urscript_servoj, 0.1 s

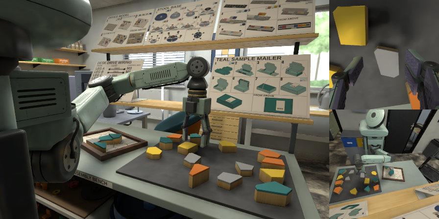R joints -29 107 72 107 68 102 -71, 620 -202 92, 0 1 -100, -20 -98 -1, 67. Torso joints 582. Base. Camera 11 -396 310, 87 45 -18, 46 -89 1
servoj([-0.5120, 1.8623, 1.2612, 1.8618, 1.1924, 1.7789, -1.2318])
rq_move(114)
set_torso([0.582])
set_base([0.000, 0.000, 0.0000])

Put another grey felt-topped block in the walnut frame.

servoj([-0.3601, 1.8437, 1.2746, 1.7772, 1.2348, 1.7933, -0.9317])
